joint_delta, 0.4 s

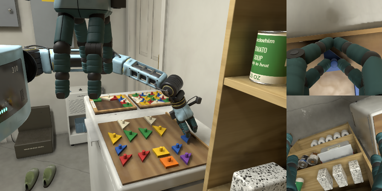R joints -17 137 46 90 137 -106 -57, 406 -268 398, 0 0 -100, 0 100 0, 112, tips 19 -66 131, 19 66 131, -19 66 131, -19 -66 131. L joints 93 21 -111 53 -95 58 -40, 700 209 50, 41 9 -91, 21 -98 0, 0, tips 19 5 131, 19 -7 131, -19 -12 131, -19 12 131. Torso joints 681. Base. Camera 474 -575 473, 4 95 -32, 100 -3 2

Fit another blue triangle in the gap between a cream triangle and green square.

L524507509512508525495500t500497499i500504499m500506498r500493498 B500500500
